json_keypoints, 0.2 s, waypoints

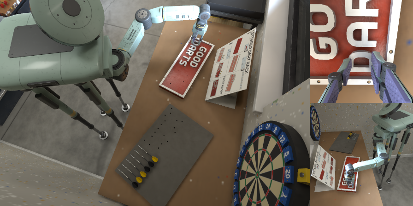R 774 270 52, 0 0 -100, -79 61 0, 34. Base. Camera 406 -584 1096, 2 37 -93, 99 -11 -3
{"arm": {"points": [774.3, 269.3, 172.3, 795.7, 253.2, 52.3, 752.8, 286.0, 52.4]}, "base": [0.0, 0.0, 0.000]}

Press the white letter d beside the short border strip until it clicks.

{"arm": {"points": [774.4, 269.4, 161.2, 795.6, 252.9, 41.2, 752.9, 286.1, 41.3]}, "base": [-0.5, 0.4, 0.000]}
